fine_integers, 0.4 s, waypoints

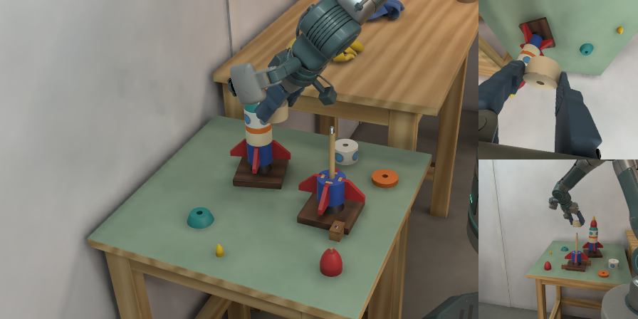R 555 319 241, 57 -20 -80, 34 94 0, 56. Base. Camera 151 1320 823, 36 -77 -54, -92 -38 -7
55486,31861,24149,4333,24586,-1408,5608,0,0,0

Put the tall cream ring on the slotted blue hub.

43888,31442,24068,4366,24663,-1475,4643,12,-8,-1
